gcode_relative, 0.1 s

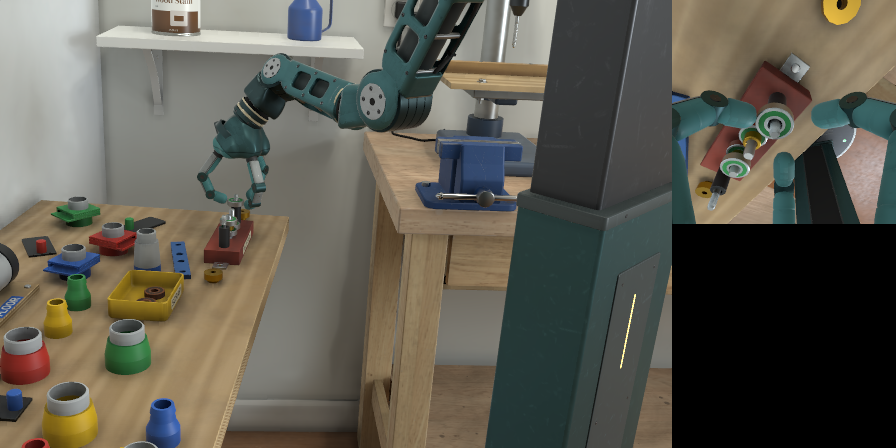R 542 20 63, 0 0 -100, -69 -73 0, 48, tips 0 -33 137, 28 16 137, -28 16 137. Base. Camera -500 880 501, 65 -69 -33, -72 -70 6

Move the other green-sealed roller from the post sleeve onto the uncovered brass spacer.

G91 G1 X0.3 Y-0.1 Z-1.3 A0.0 B0.0 C0.0 S39.1
